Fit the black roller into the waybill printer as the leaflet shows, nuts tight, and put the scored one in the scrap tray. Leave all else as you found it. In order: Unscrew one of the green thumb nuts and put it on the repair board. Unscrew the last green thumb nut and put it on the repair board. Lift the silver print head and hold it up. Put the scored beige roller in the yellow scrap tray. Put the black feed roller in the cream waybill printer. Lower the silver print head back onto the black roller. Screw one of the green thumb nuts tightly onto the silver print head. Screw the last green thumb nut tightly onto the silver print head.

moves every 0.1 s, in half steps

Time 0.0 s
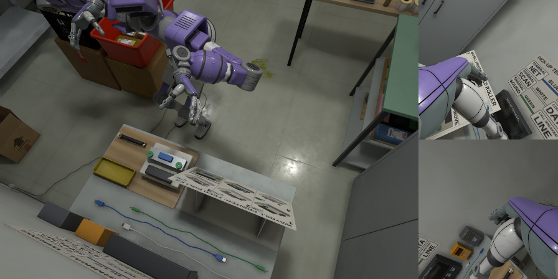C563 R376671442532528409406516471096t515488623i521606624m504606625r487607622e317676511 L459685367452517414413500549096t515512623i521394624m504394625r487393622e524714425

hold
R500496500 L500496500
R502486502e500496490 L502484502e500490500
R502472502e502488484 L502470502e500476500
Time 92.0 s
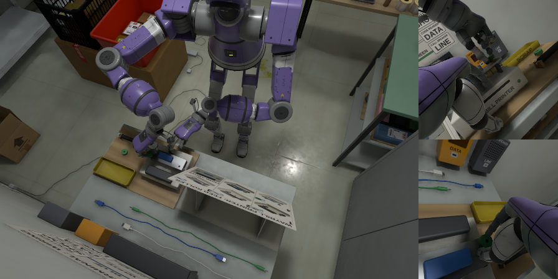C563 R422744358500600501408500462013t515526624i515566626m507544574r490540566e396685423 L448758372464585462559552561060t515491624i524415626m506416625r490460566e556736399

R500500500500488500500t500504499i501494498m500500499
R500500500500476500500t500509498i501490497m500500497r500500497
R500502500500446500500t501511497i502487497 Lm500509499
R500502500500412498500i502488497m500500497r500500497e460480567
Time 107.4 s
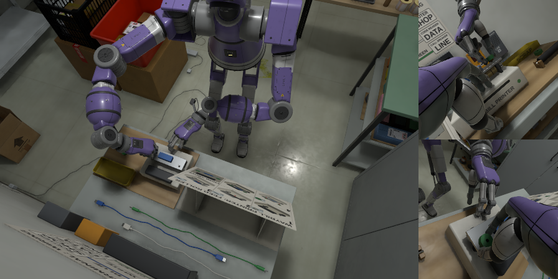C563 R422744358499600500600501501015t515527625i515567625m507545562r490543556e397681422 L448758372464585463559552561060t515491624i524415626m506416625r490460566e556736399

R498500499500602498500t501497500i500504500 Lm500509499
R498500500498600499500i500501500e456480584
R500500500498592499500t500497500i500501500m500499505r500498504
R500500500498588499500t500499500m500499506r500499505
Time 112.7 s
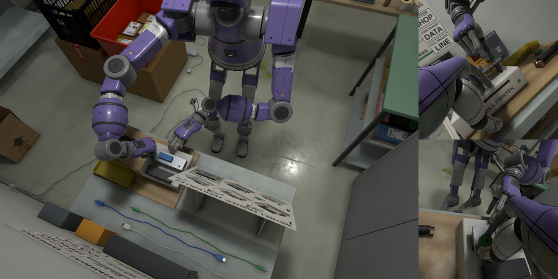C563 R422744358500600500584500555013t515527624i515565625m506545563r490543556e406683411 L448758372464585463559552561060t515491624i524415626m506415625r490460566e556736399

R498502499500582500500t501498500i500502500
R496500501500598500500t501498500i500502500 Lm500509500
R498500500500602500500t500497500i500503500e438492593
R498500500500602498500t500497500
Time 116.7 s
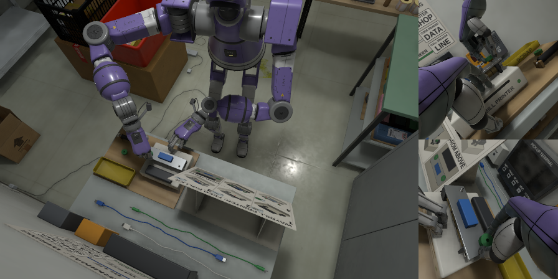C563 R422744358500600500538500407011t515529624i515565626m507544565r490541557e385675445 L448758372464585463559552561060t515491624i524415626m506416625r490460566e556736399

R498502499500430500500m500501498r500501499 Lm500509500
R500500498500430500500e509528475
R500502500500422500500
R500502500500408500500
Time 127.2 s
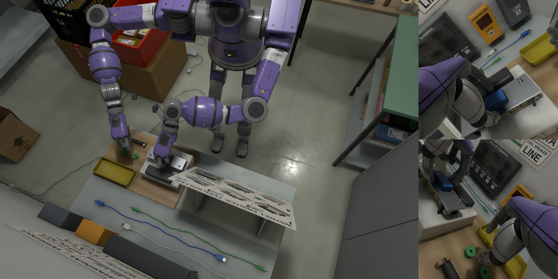C563 R399746370503597476514476404023t515521624i515573626m507544574r490540566e382677472 L438745354498600494540507591038t515480624i524427625m506427625r490460566e525709382

hold
hold
Rt499496501i500504500m499500504
Rt499486502i502515502m498504523
Rt500475501i504525500m498527544
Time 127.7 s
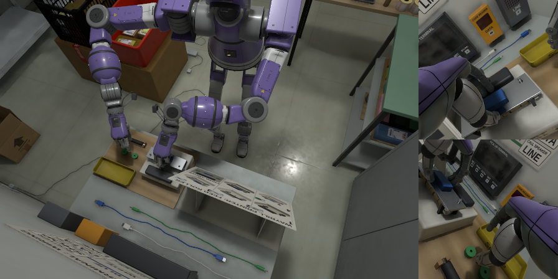C563 R399746370504597477514476404036t515513626i516583628m505544588r490540566e382677472 L438745354498600494540507591038t515480624i524427625m506427625r490460566e525709382

Rt500472498i504526498m500552545
Rt501480497i503518496m502553528
Rt500490497i505509498m501540508
Rm501519500
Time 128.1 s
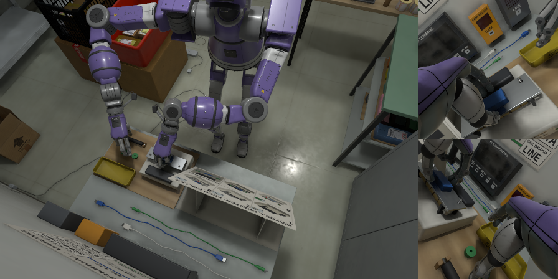C563 R399746370504597477514476404096t515489623i522604625m506601626r490540566e382677472 L438745354498600494540507591038t515480624i524427625m506427625r490460566e525709382

hold
hold
hold
Rt500508501i500498500m500497500 Lt500498500i500502500m500503500
Rt500513501i500492500m500492500 L500502500500498500500t500496500i499505500m500505500e501490494
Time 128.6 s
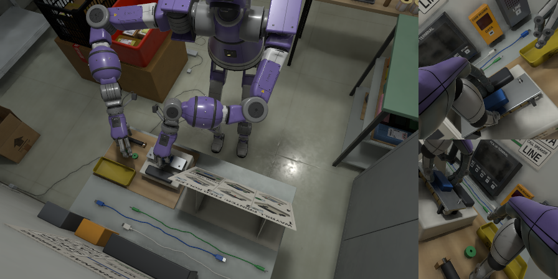C563 R399746370504597477514476404096t515492623i524602626m506605625r490540566e382677472 L438745354498600494540507591036t515479624i524428625m506428625r490460566e525709382

Rt500517501i500489500m500488500 Lm500505500e502484491
Rt500515500i500491499m500488500 L500500498500500500500t500496500i500505500m500505500
Rt500514500i500491499m500488500 L500498500t500497500i500505500m500505500e503486493
Rt500513500i500488500m500488500 Lt500497500i500505500m500505500e504484491
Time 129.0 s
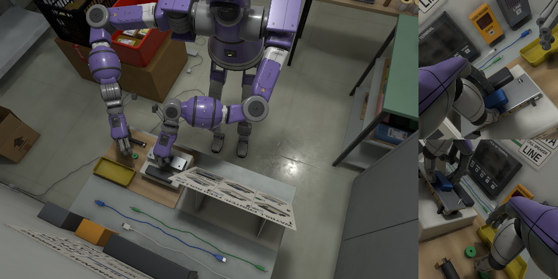C563 R399746370504597477514476404064t515511624i524589625m506590625r490540566e382677472 L438745354498600494540507591025t515474624i524434625m506434626r490460566e525706380

Rt500513500i500487500m500488500 Lt500497500i500505500m500506500
Rt500511500i500487500m500488500 Lt500497500i500505500m500506500e503488493
Rt500508500i500488500m500488500 Lt500501500i500501500m500501499
Rt500501500i500494500m500489500 Lt501490497i499504498m500504497r500500499e500484492
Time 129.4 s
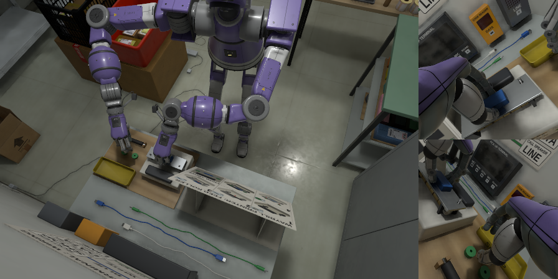C563 R399746370504597477514476404036t515523624i524573625m506575625r490540566e382677472 L438745354497600494540507591022t515474624i524437626m506437626r490460566e526703379

Rt500501500i500496500m500495500 Lt502479493i498509496m499509495r500500497
Rt500498500i500500501m500501500 Lt503472490i498513495m499513494e503484493
Rt501507499i500496500m500498499r500500499 L500488500r500500497
Rt500500501i500498500m500498500r499500500 L500478500r500500497e502474489
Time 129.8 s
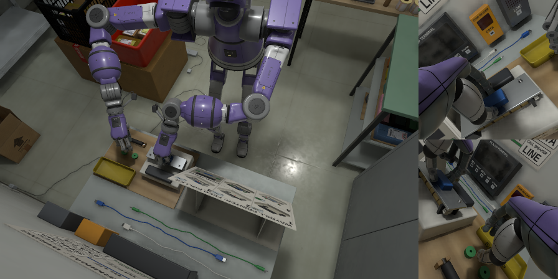C563 R399746370504597477514476404031t515525624i524570626m506571625r490540566e382677472 L438743354497600494540507591018t515471623i523438625m506438625r490460563e526700377

Rt500505499i500496499m500497499 L500472500
R502498501498500500500t501514497i499492498m500492498r500500498 L502470501r500500497
R511490504492504500500t500499500i501500500m500500501r500500501 L515466513r500500497
R518484506488508501500t500496501i500502501m500501501r500500501 L530464524
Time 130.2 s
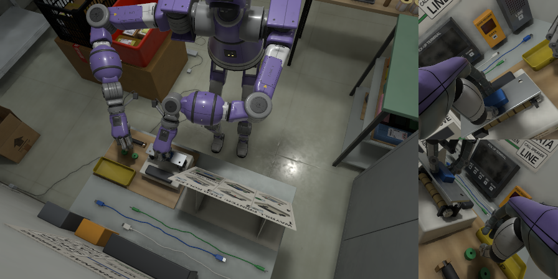C563 R400745371503596473512473404021t516531623i524566625m506567625r490540565e382677474 L441737356497600494540507591018t515471623i523438625m506438625r490460559e527696375

R527478508484512500500 L546472520r500499497
R530474507481512498500 L556480511500500500500
R538472505477514499500 L566486503e563496481
R549468499477518499500 L577490494t502475491r500499499e574494482
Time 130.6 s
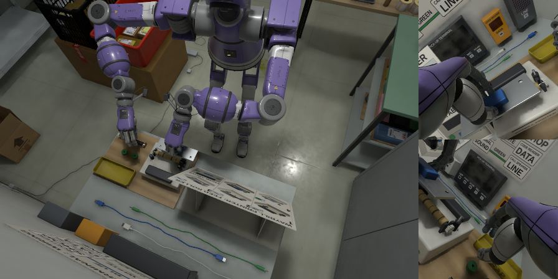C563 R407739372500591459502459409030t515525624i523569626m506569625r490540566e382676478 L453732358497600493540507591018t515471623i523438625m506438625r490459557e537695372

R563470489479522499500 L587492487e585498486
R574482472489526498500 L589494487e588500491
R581496460500526498500 L589496487e589498495
R580502456506526499500 L587494487e588496500
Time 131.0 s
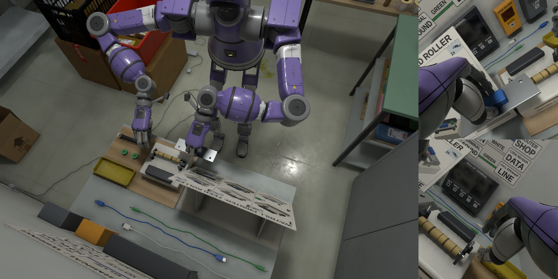C563 R423736365493589455485454412030t515525624i523569626m506569625r490540566e382680466 L472731355497600493540507591018t515471623i523438625m506438625r490458556e556695370

R580504454508526500500e517530364 L587494487e590494505
R578506455510524500500e533526361 L588494489e589492512
R563510462514522497500e538520382 L580496489e582490516
R540518476519520493500 L564496491
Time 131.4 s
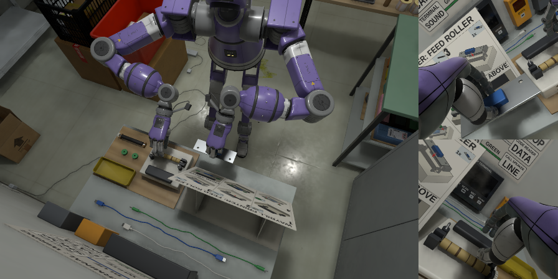C563 R438738357488593464469462413030t515525624i523569626m506569625r490540566e388686439 L490730353497600493540507591018t515471623i523438625m506438625r490458556e575694373

R516520488521516493500 L540496495
R503518495519510493500 L516498500
R498512499513506495500
R500504498
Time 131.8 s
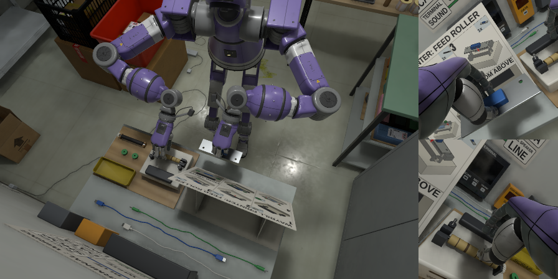C563 R439741357490597477461475412030t515525624i523569626m506569625r490540566e392686432 L494730353497600494540507591018t515471623i523438625m506438625r490458556e581693375

hold
R500500500
hold
R498508500
R500522500504500499500
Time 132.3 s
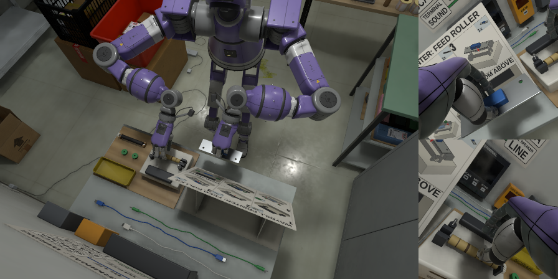C563 R439742357490597477461474412030t515525624i523569626m506569625r490540566e392687432 L494730353497600494540507591018t515471623i523438625m506438625r490458556e581693375

R500532498
R500534498504500499500
R500530500
R500526502e501504498
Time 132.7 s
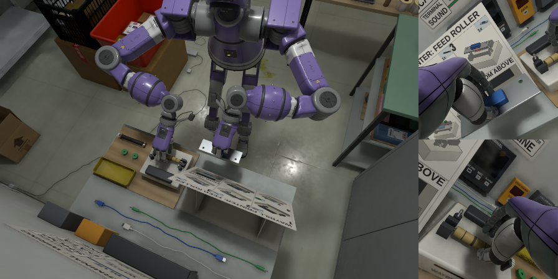C563 R439749357490597479461477411030t515525624i523569626m506569625r490540566e393690431 L494730353497600494540507591018t515471623i523438625m506438625r490458556e581693375

R500520500
hold
hold
R500500502
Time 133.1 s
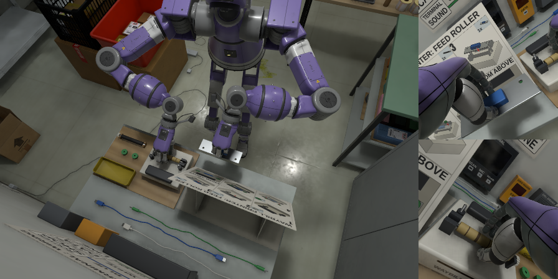C563 R439751357490597479461477411030t515525624i523569626m506569625r490540566e393690430 L494730353497600494540507591018t515471623i523438625m506438625r490458556e581693375

hold
hold
Rt500502500i500497500m500498500
Rt500505500i500494500m500495500
Ri500494500
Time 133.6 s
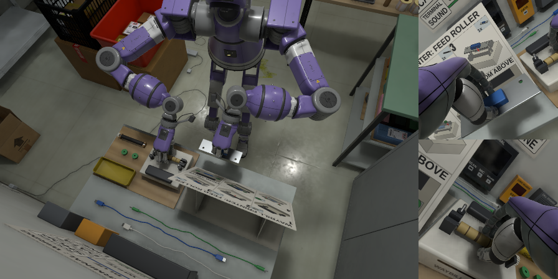C563 R439751357490597479461477411026t515526624i523567626m506567625r490540566e393690431 L494730353497600494540507591018t515471623i523438625m506438625r490458556e581693375

Rt500505500i500494500m500495500
Rt500504500i500494500m500495500
Rt500504500i500494500m500495500
Rt499499500i500497499m500495500
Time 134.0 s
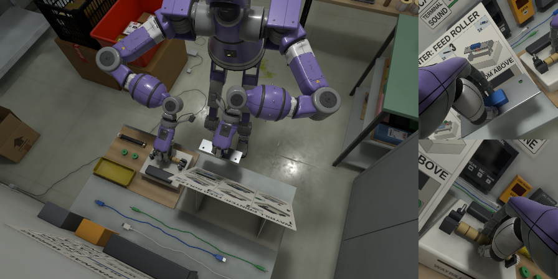C563 R439751357490597479461477411016t516530625i524561626m506561625r490540566e393690431 L494730353497600494540507591018t515471623i523438625m506438625r490458556e581693375

Rt500502500i500497499m500499500
Rt500508498i499495498m500498499r500500498
Rt501514496i499493498m500496498r500500497
Rt501516495i499492497m500494497
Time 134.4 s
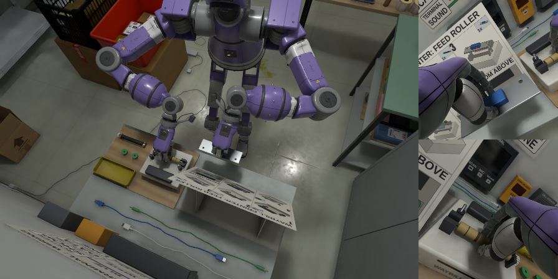C563 R439751357490597479461477411014t515531625i524560626m506560625r490541565e393690431 L494730353497600494540507591018t515471623i523438625m506438625r490458556e581693375

R500500500500498500500r500500497
Ri498490497m499493497r500500497
hold
R500498500r500500497
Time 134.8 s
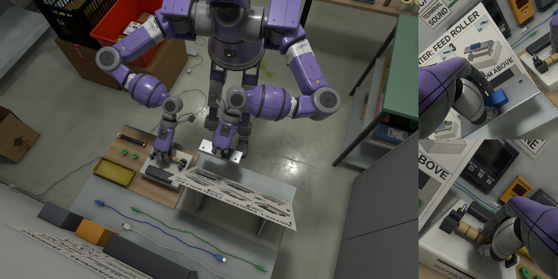C563 R439751357491597479461477411013t515532624i524559626m506560625r490541561e393690431 L494730353497600494540507591018t515471623i523438625m506438625r490458556e581693375

R500490500
R500478500i499491497r500501497
R500466500494500501500
R499456502485500506500
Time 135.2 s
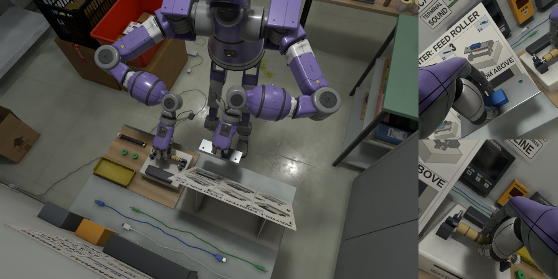C563 R439746357490597476462474411013t515531624i524559626m506560625r490541558e392689431 L494730353497600494540507591018t515471623i523438625m506438625r490458556e581693375

R480452503480500509500r500501498
R455456502478500509500
R428472501481500509500e473478558
R410490501489500505500
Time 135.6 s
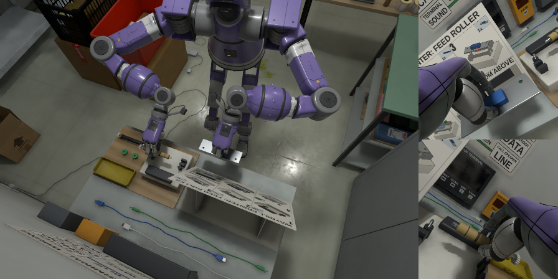C563 R428738356484591463464459416013t515531624i524559626m506560625r490542556e388686440 L494730353497600494540507591018t515471623i523438625m506438625r490458556e581693375

R399500499491500504500
R397502500491500504500
R399502499493500504500
R399502497
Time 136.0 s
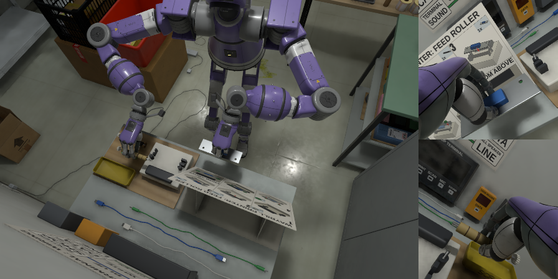C563 R405738355481589458465454418013t515531624i524559626m506560625r490542556e383683455 L494730353497600494540507591018t515471623i523438625m506438625r490458556e581693375

R407512491503500497500
R412524486513500493500t503515495r500501499e497484507
R429532480522500491500
R445538476528500489500
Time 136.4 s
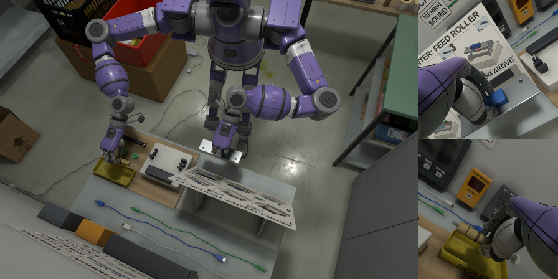C563 R388744352487594469463466413013t516531624i524559626m506560625r490543555e383680457 L494730353497600494540507591018t515471623i523438625m506438625r490458556e581693375

R459540475530500487500
R461536476530500487500
R469530481524500488500
R478522487517500492500
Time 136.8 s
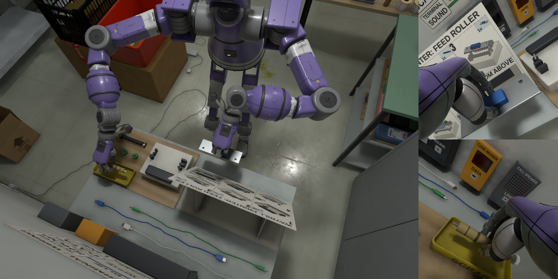C563 R381752348495599488461487409013t516531624i524559626m506560625r490543555e385679446 L494730353497600494540507591018t515471623i523438625m506438625r490458556e581693375

R490510494509500496500
R498502499 Lt501474491i498513496m500512496r500499499
hold
hold
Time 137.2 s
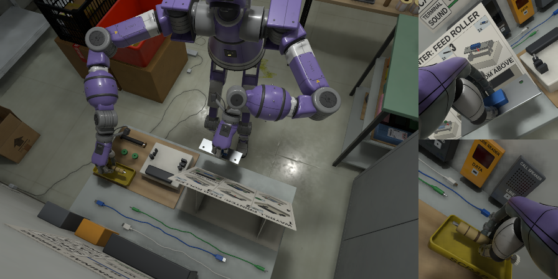C563 R380753348496599491461490408013t516531624i524559626m506560625r490543555e386679444 L494730353497600494540507591018t514471624i523438625m507437626r490457555e581693375

R500516498502500500500
R500534498506500499500
R500542498
R500538500
